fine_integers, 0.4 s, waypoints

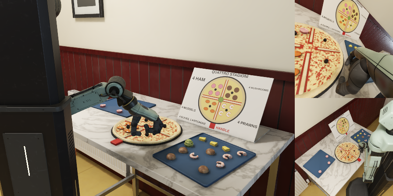R 99 -380 907, 1 1 -100, 19 -98 -1, 28, tips 22 24 128, 22 89 130, 8 53 89, -13 48 80. Base. Camera -917 -423 1390, 96 4 -29, 3 -100 -1
9860,-38012,90692,-31199,-3047,-201,2809,2185,2372,12843,2202,8910,13050,809,5272,8923,-1344,4823,7960,0,0,0

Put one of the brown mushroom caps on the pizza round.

-1042,-47054,89048,-31051,4734,-7,2786,2186,2381,12834,2203,8917,13045,810,5239,8903,-1343,4800,7890,4,7,2
